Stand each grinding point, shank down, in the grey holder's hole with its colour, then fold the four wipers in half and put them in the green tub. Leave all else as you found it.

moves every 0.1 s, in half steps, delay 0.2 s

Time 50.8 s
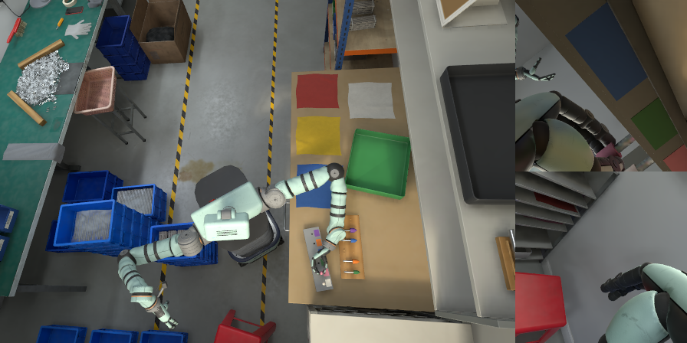C566 R358847235500600500547500412081t513490603i518589604m503590605e298844294 L524881278508519402600501508011t512473604i517450605m503449605e545837387

L500498500
hold
L500498502
hold
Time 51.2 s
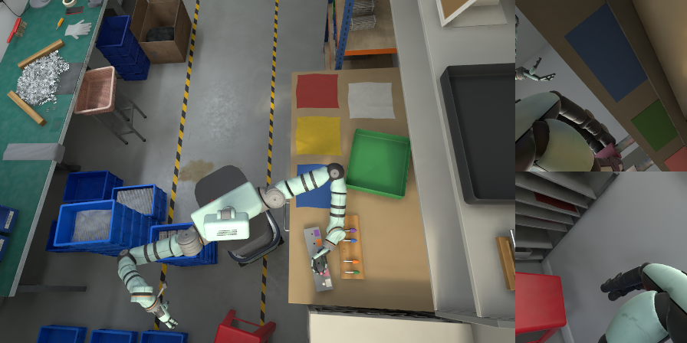C566 R358847235500600500547500412081t513490603i518589604m503590605e298844293 L524881278508519402600501508011t512473604i517450605m503449605e545837387

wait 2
Lt501493498i500505498m500502499
Lt499500500i500501500m500501500
Lt500501500i500499500m500499500
Lt500501500i500498500m500498500
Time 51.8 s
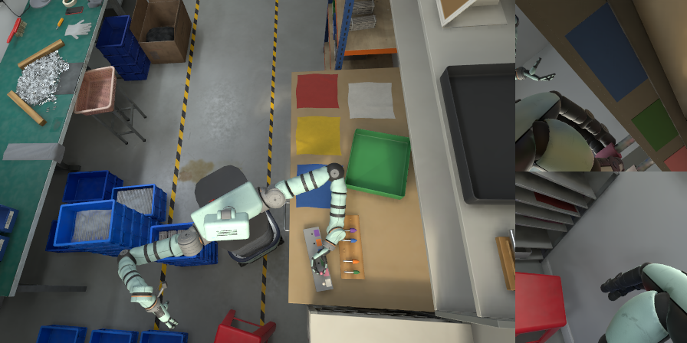C566 R358847235500600500547500412081t513490603i518589604m503590605e298844293 L524881278508519402600501508012t512474604i517450605m503449605e545837387

Lt501501500i500498500m500497500
Lt501502500i500497500m500497500
Lt501507500i500492500m500493500
Lt500505500
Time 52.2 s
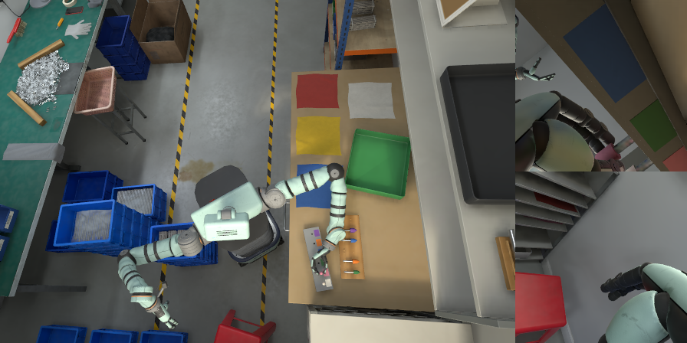C566 R358847235500600500547500412081t513490603i518589604m503590605e298844293 L524881278508519402600501508017t512476605i517447606m503446605e545837387

hold
hold
hold
hold
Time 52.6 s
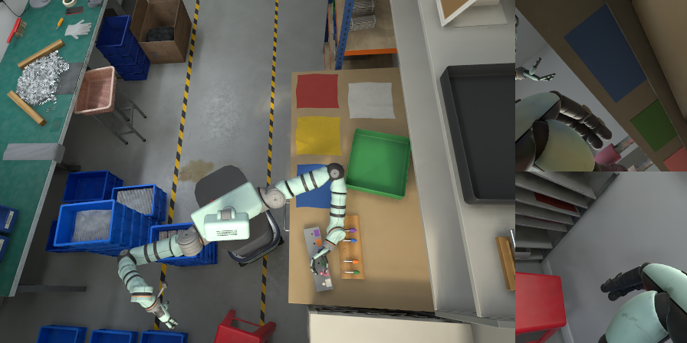C566 R358847235500600500547500412081t513490603i518589604m503590605e298844293 L524881278508519402600501508029t512481605i517440606m503440605e545837387

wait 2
L499494508
L499488514
L496478522
L498468528
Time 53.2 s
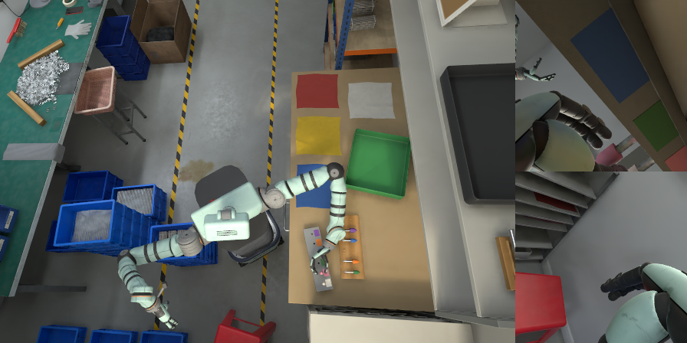C566 R358847235500600500547500412081t513490603i518589604m503590605e298844293 L524880279508520402600501508029t512481605i517440606m503440605e544836388

L502462526504498504500
L507462519507494509500
L513472509511488513500
L518480501515484517500i500501500
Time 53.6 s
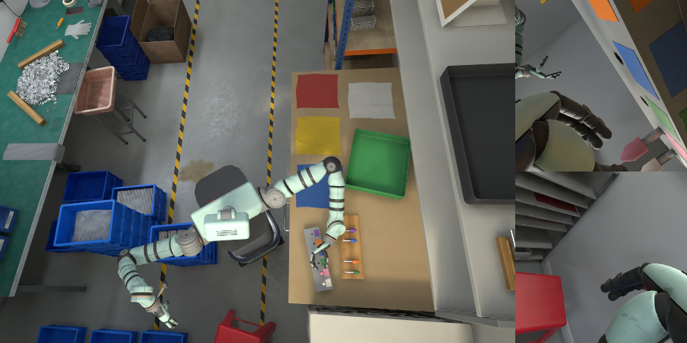C566 R358847235500600500547500412081t513490603i518589604m503590605e298844294 L524873284510523403599504511029t512481605i517440606m503440605e540830395

L520484497517482519500
L522488496517482521500t500499500m500501500
L522486496517482521500
L522486498519482519500
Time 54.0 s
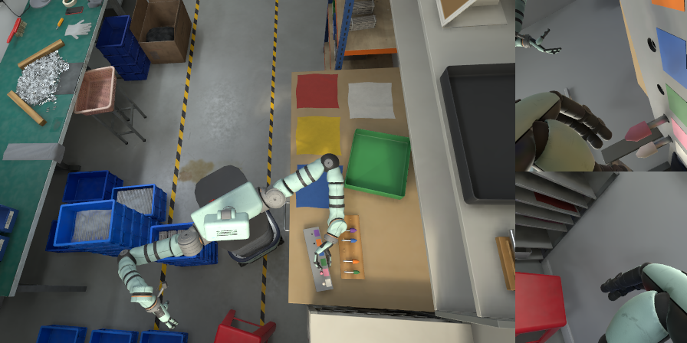C566 R358847235500600500547500412081t513490603i518589604m503590605e298844293 L529870284518537409596516525028t512481605i517441606m503440605e539829396

L522488498519482519500
L522488496517482519500
L522492496517482519500
L522496498519482521500
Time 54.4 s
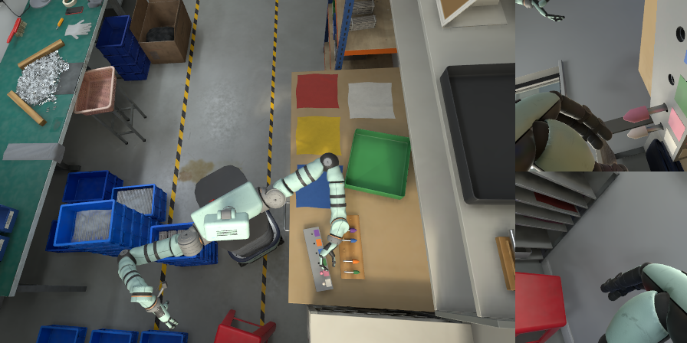C566 R358847235500600500547500412081t513490603i518589604m503590605e298844293 L535869283523552418588525541027t513480605i517441606m503441605e539827396

L522500498519482521500
L522502496517482519500
L522504496517482519500
L522504498519482521500
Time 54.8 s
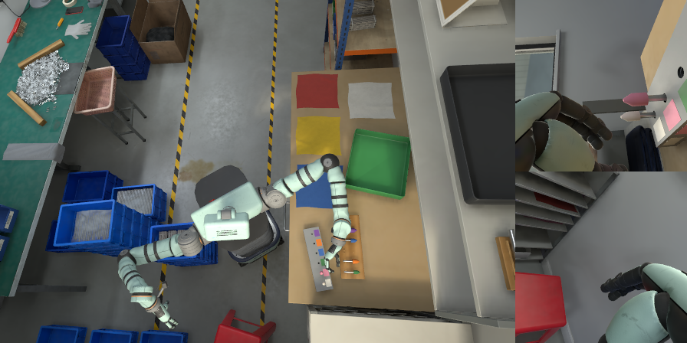C566 R358847235500600500547500412081t513490603i518589604m503590605e298844293 L540869282525567430577531556027t513480605i517441606m503441605e539827394

L522502498519482521500
L522504496519482519500
L522504496519482519500
L524504498517482521500
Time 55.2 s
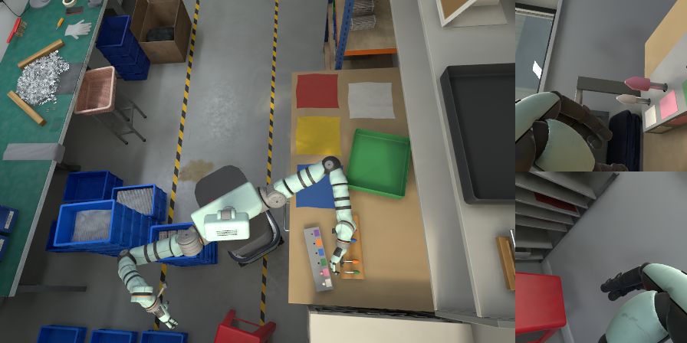C566 R358847235500600500547500412081t513490603i518589604m503590605e298844293 L545871281522579443564532570027t513480605i517441606m503441605e541830392

L526504498517482521500
L524504498519482519500
L524504498519482519500
L524504496519482519500
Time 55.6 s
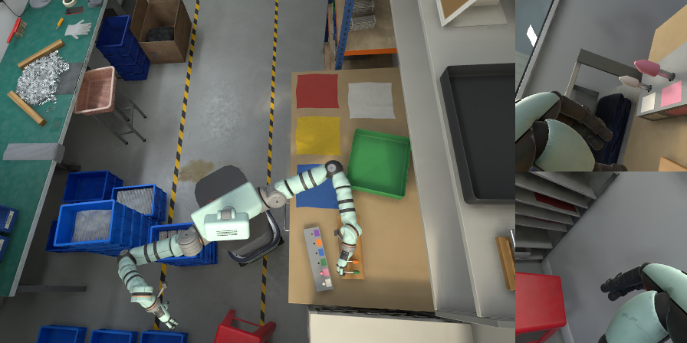C566 R358847235500600500547500412081t513490603i518589604m503590605e298844294 L551873280515589458548531582027t513480605i517441606m503441605e544835388

L524504496519482519500
L524504496517482519500
L524506496517482519500
L522508496519482519500
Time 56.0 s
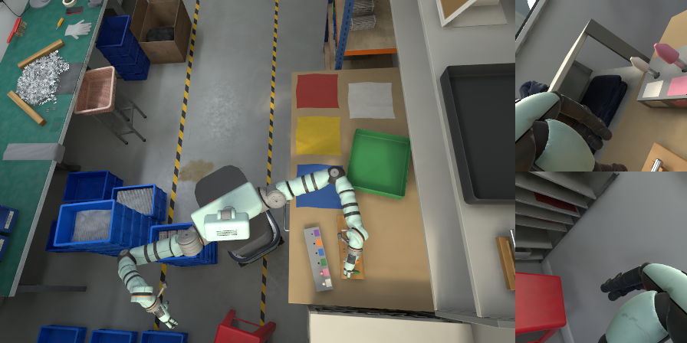C566 R358847235500600500547500412081t513490603i518589604m503590605e298844294 L556875279505596472532525592027t513480605i517441606m503441605e547840383

L524512496519482517500
L524516496517482517500
L524520496517482519500
L522524498517484517500
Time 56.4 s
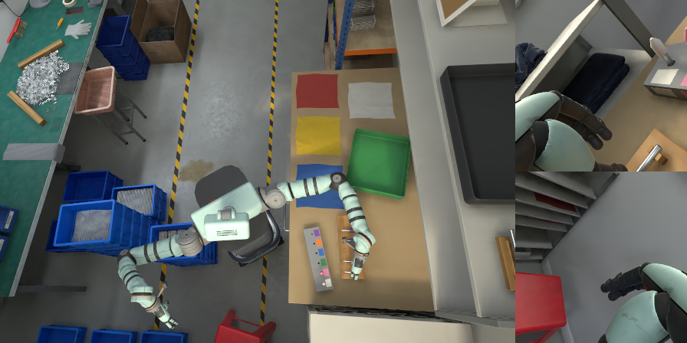C566 R358847235500600500547500412081t513490603i518589604m503590605e298844294 L561879278494599486516515598027t513480605i517441606m503441605e548844376

L518528497513486513500
L512526499509490509500
L506520500506496504500
L502514502502498502500
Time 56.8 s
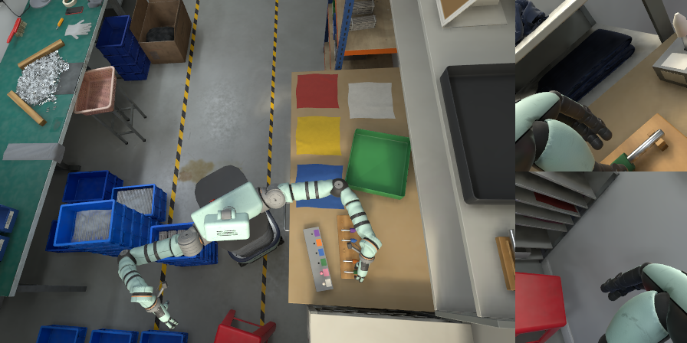C566 R358847235500600500547500412081t513490603i518589604m503590605e298844294 L565885277483598496504505600027t513480605i517441606m503441605e549847371

hold
hold
hold
L498500502
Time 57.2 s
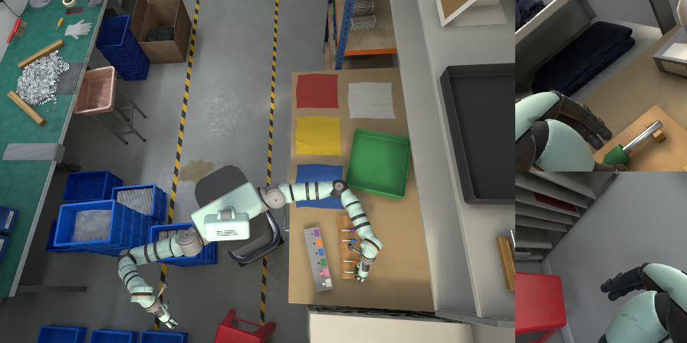C566 R358847235500600500547500412081t513490603i518589604m503590605e298844294 L566887277482598496503504600027t513480605i517441606m503441605e549848370

L496502502
L496502504500498500500
L496502504
L496504504
L498504502
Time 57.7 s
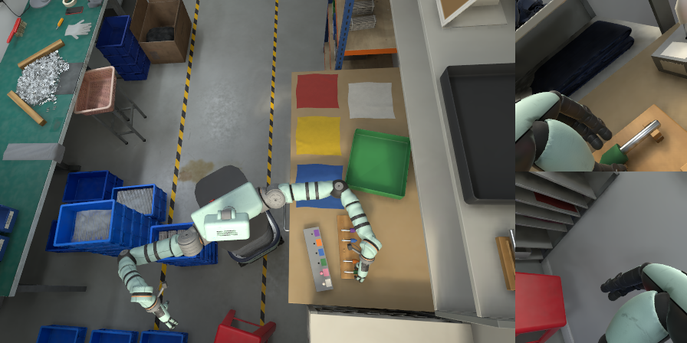C566 R358847235500600500547500412081t513490603i518589604m503590605e298844294 L565888278482598496502504600027t513480605i517441606m503441605e549848371

L500502502
L500502502e500498494
hold
hold
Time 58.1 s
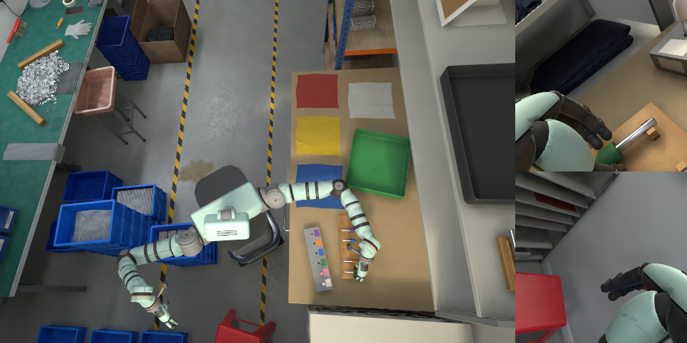C566 R358847235500600500547500412081t513490603i518589604m503590605e298844294 L565890278482598496502504600027t513480605i517441606m503441605e549848371

hold
Lt500495500i500506500m500504501
hold
Lt500495500i500506500m500505500
Lt500495500i500507500m500506500
